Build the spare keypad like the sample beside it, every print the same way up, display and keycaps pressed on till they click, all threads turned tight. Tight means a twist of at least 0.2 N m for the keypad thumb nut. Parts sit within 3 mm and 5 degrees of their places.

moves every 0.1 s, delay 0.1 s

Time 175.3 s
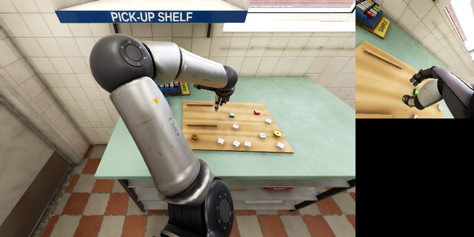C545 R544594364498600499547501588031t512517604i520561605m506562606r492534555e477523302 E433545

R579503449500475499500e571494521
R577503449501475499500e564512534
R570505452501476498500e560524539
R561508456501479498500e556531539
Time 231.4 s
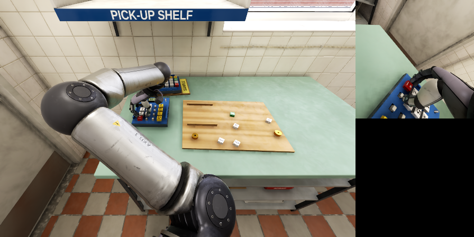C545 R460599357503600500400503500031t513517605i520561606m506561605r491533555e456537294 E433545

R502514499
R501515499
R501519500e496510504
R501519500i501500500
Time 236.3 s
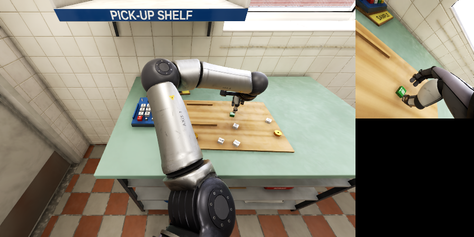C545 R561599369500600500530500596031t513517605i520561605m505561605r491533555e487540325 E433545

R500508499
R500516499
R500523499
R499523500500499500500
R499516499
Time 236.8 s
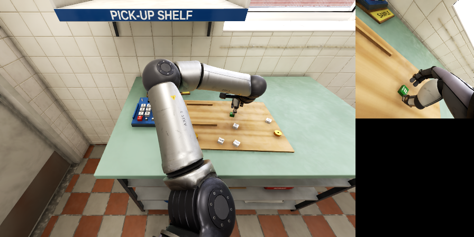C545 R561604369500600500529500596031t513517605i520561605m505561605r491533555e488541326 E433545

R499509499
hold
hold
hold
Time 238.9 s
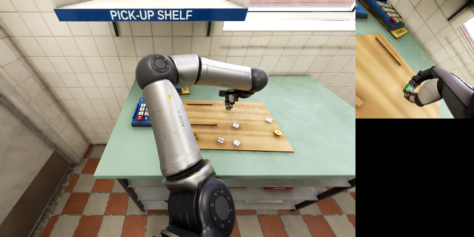C545 R550595368500600500501500600016t513525604i520553605m506553605r491534550e485537322 E433545

R418494489500454500500e471487472
R417498490500453501500r500501498e472490472
R416499489500453501500e473492473
R416500489500453501500e475494473
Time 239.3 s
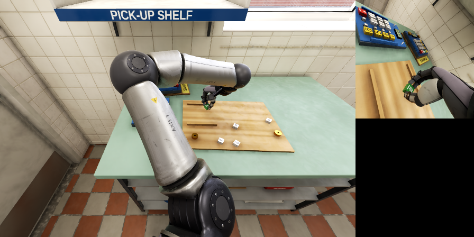C545 R526592365501600500454500589016t513525604i520553605m506553605r491535548e477532313 E433545

R416500489500453501500e475496473
R416500489500453500500e477498474
R416500489500453500500e478501476
R417500489500454500500e480503479
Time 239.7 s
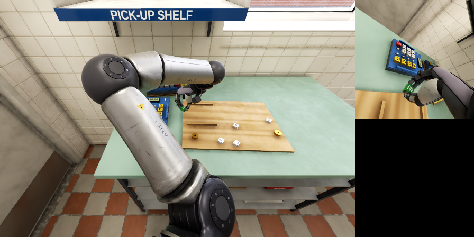C545 R497593361501600500414500551016t513525604i520553605m506553605r491535547e467531303 E433545

R422503489500457501500e482505483
R430507490499461501500e485507488
R446512492500469501500e488508494
R464516495500480500500
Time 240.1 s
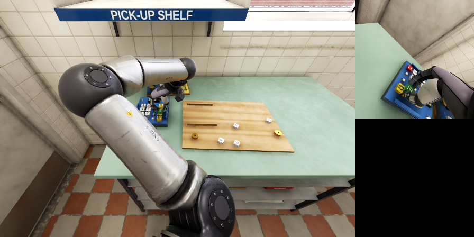C545 R475594358500600500400500510016t513525604i520553605m506553605r491535547e462533298 E433545

R481516497500489500500
R491511498
hold
hold
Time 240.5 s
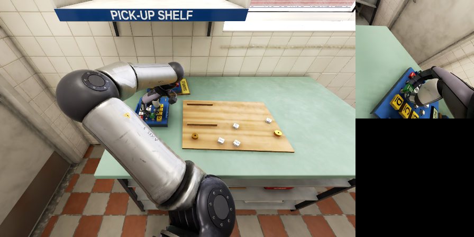C545 R470599358501600500400501500016t513525604i520553605m506553605r491535547e461534298 E433545

hold
hold
R500502499500501500500
R500505498500502500500
R500507498
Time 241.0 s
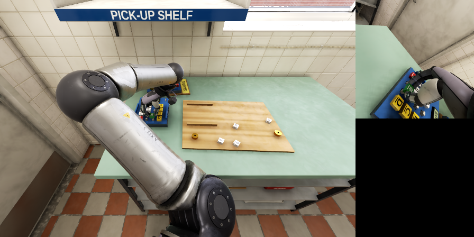C545 R470599358500600500400500501016t513525604i520553605m506553605r491535547e460535298 E433545

R500507499
R501506499
R501505499
hold
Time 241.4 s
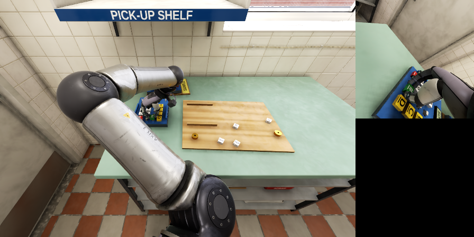C545 R470601358500600500400500502016t513525604i520553605m506553605r491535547e460535298 E433545

Rt501511497m499496499r500501500
hold
hold
Rt500505499i499497499m500497499
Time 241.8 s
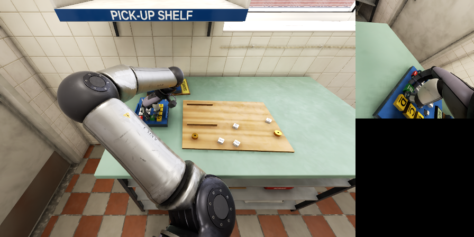C545 R470602358501600500400501502015t513525604i520553605m505554605r491536547e460535299 E433545

R500501499t500499500i500499500m501500500r500499500
Rt500498500i500501500m501501500
R500500500t500497500i500503500m500502500
Rt500495500i500504499m500503499
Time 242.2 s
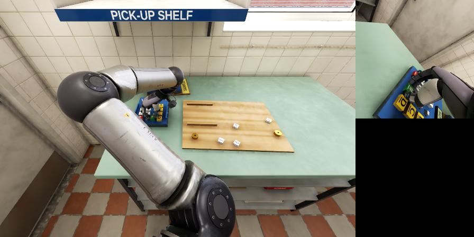C545 R470602358501600500400501502018t513525604i520555606m506555606r491535547e460535299 E433545

R500498499t500492501i500506500m500506500r500500502
R500495499t500491501m500505500r500499504
R501492499t499490501r500498505
R501489499t499490501r500499505
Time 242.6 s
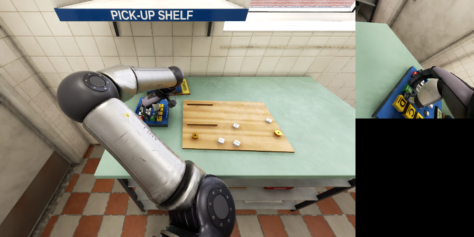C545 R470601357501600500400501502027t513521604i520561605m506561605r491534551e460535298 E433545

R501488499r500500504e500498498
Rt501500500r500500503
R500494499t501503500
hold
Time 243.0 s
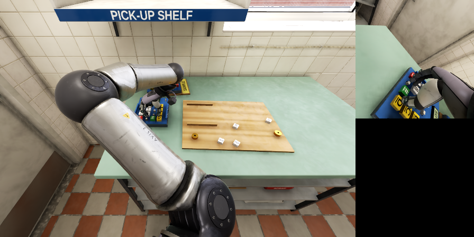C545 R470599358500600500400500502034t513515605i520561606m506561605r491534555e460534298 E433545

Rt500502500
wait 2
R510501499500499498500
R518503499500499496500
R519506499
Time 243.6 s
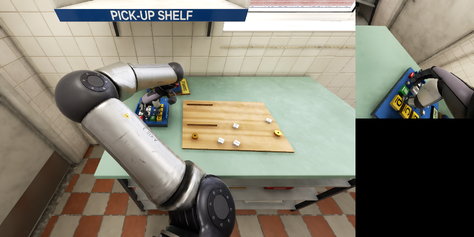C545 R470598358501600500400501501031t513517605i520561606m506561605r491534555e460534298 E433545

R513509499
R506512499
R502514499e498508505
R501515499
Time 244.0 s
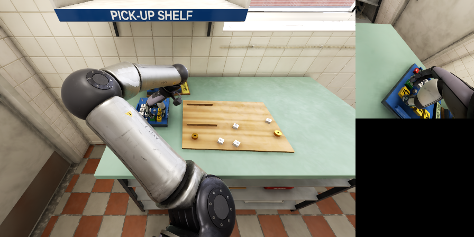C545 R475601358504600500400504501031t513517605i520561605m506561605r491534555e461535300 E433545

R501519499
R501519500
Ri500501501
R502518500
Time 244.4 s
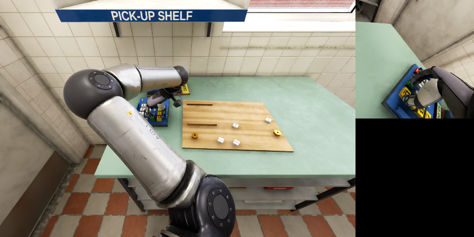C545 R475601358501600501400501501030t513517605i520560604m505560604r491534555e461536302 E433545

Rm500502502
Ri500502502
Rm500503503
R502516501i501503502m501503503
R502510501m501504503
R502505501499501496500
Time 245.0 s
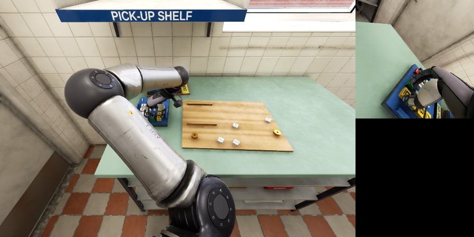C544 R474601359500600501400500501030t513517605i519560605m505560604r491534555e461535302 E433545

R502503499499507496500i501503502
R501503497499515497500i501503501e490502489
R500504496499518497500
R499502496499518498500i500503500
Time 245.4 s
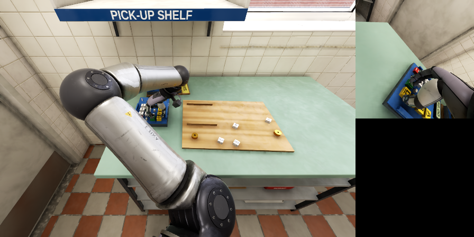C545 R475601357502600500400502509032t513517605i520561606m506562606r491534555e461535300 E433545

R499494497
R500486498499507498500
R500485499i500499500
Ri500498499m500498499
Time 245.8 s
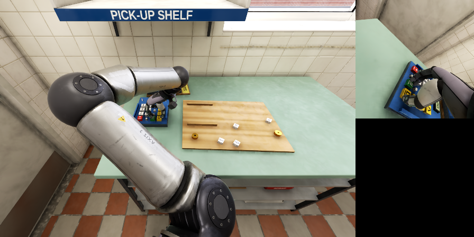C545 R475599356504600499402504521034t513517605i520564606m506564607r491534555e459534296 E433545

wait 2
Rm500499499
hold
R501498498
R506494497500501500500
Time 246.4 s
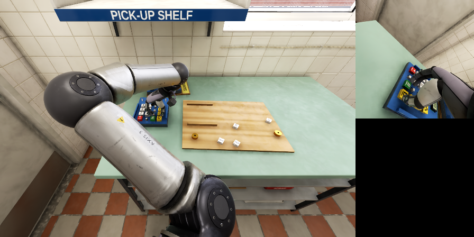C545 R475597356504600499403504522031t513517605i520561605m506561605r491534555e459533295 E433545

R512490496500504500500e502497499
R518489499501514500500e501498498
R522491503501526501500e499500497
R525494509501537501500e496503496
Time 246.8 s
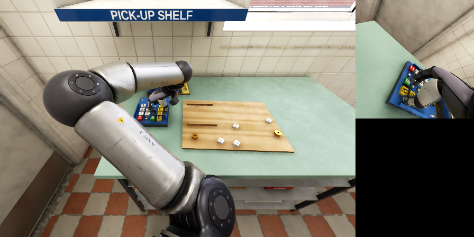C545 R479595356504600499404504529031t513517605i520561605m506561605r491534555e460533294 E433545

R528497512500544501500e493506497
R530498515500548500500e491510498
R531499516501550500500e489513498
R531499517501550500500e488515499
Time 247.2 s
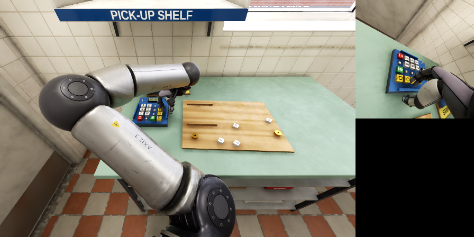C545 R488594361502600497432504573031t513517605i520561605m506561605r491534555e457535293 E433545

R531499516501551500500e487518499
R530499514501551500500e486520499
R530499511501551500500e485523499
R529499507502551500500e485525499
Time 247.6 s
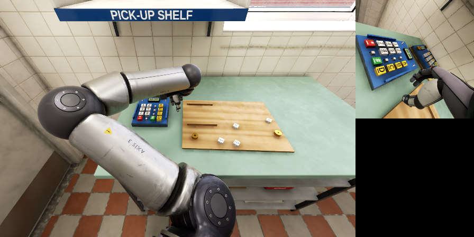C545 R498594366501600497479503598031t513517605i520561605m506561605r491534555e453540293 E433545

R529499504502550500500e485528500
R529499499501550500500e485530500
R529499494501550500500e486532501
R529499488501551499500e488533502
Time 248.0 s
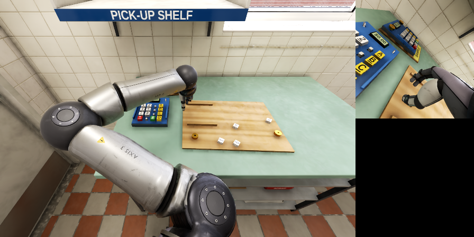C545 R506594367499600497526503597031t513517605i520561605m506561605r491534555e450547293 E433545

R530498483501551499500e489535504
R531498477501551499500e492535507
R532499472501551499500e495535510
R533499467501551499500e498532512
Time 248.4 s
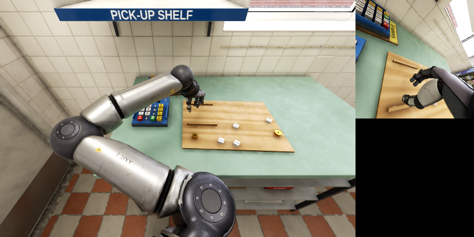C545 R515593362499600498572502570031t513517605i520561605m506561605r491534555e447557294 E433545

R534499462501551499500e502531516
R535500459501551499500
R535500456500551499500
R534502455500551499500
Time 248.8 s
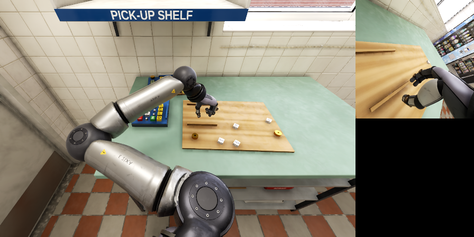C545 R526594351499600500597501523031t513517605i520561605m506561605r491534555e446567298 E433545

R532503454500551499500e514521527
R528505457500547499500e516520528
R524507462500541499500
R518511471500530499500
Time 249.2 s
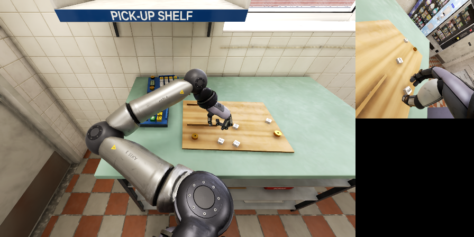C545 R536596336500600500594500466031t513517605i520561605m506561605r491534555e451574308 E433545

R512514480500519500500
R506512489
R503507494500504500500
hold
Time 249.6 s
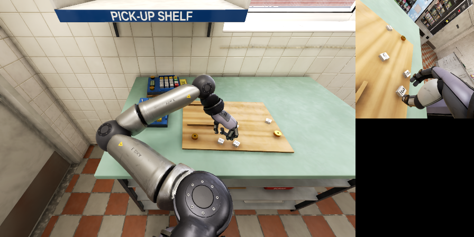C545 R539599331500600500587500451031t513517605i520561605m506561605r491534555e453576310 E433545

hold
hold
R500508500
R500517500500499500500
R500523500
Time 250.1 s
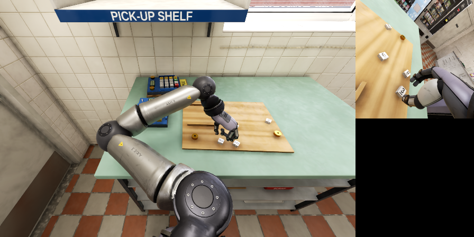C545 R540600331500600500587500450031t513517605i520561605m506561605r491534555e453577310 E433545

R500522499
R500516499
Re501507500
hold
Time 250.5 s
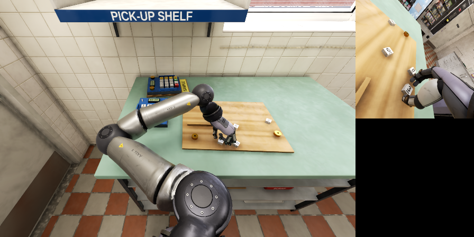C545 R540607331500600500587500451031t513517605i520561605m506561605r491534555e452579309 E433545

hold
hold
hold
Rt500504500i500496500m500496500
Rt500505500m500495500
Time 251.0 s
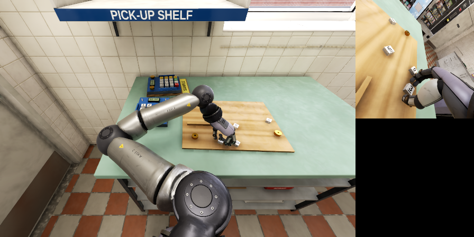C545 R540607331500600500587500451031t513517605i520561605m506561605r491534555e453580309 E433545

Rt500505500i500496500m500495500
Rt500505500i500496500m500495500
Rt500504500i500496500m500496500
Rt500504500i500496500
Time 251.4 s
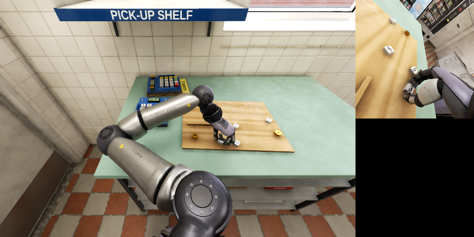C545 R540607331500600500587500451019t513523605i520556605m506555605r491534555e453580309 E433545

Rt500503499i499499500
Rt500508497i499498499m500497498r500500498
R499498499t501511497i499496499m499495498
R499489499500499500500t500510497r500500497
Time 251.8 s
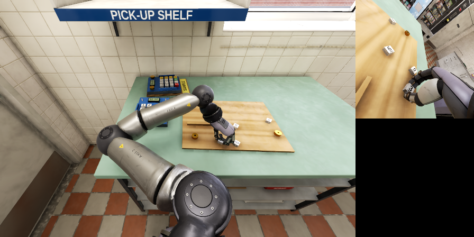C545 R540607331500600500587500451017t513525604i520555605m506554605r491534555e453580309 E433545

R498478501500496500500i500495499m500494498
R491467508500486500500r500500498
R481461518500475500500r500500498e489479484
R466465534500463500500r500500498e482481473
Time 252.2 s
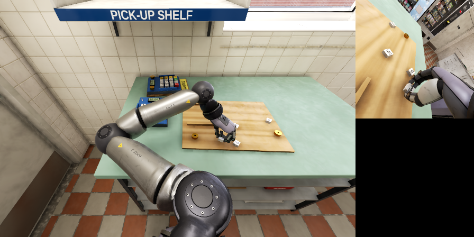C545 R539602332500600500589500454016t513526604i520554605m506554605r491534552e452577309 E433545

R452473548500456500500e481485468
R442484560500452500500m499494498r500501498e482487467
R437491566500450500500e486486471
R435496566500450500500e489485475
